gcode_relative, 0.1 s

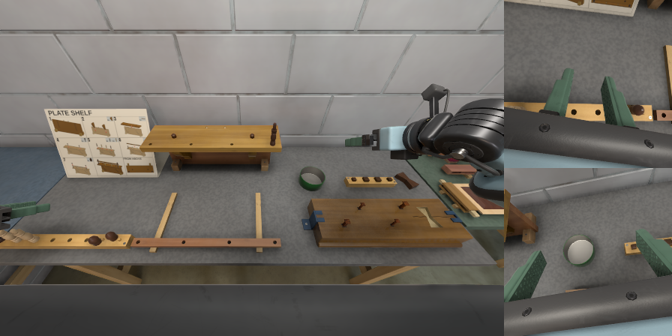R 506 -323 1116, 74 6 -66, 8 -100 0, 110. L 372 580 1001, 68 -10 -73, -15 -99 0, 35. Base. Head 0 47. Camera 141 0 1401, 68 0 -73, 0 -100 0

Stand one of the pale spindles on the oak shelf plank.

T2 G91 G1 X-8.9 Y20.9 Z-3.6 A-0.1 B-1.4 C0.7 S35.0
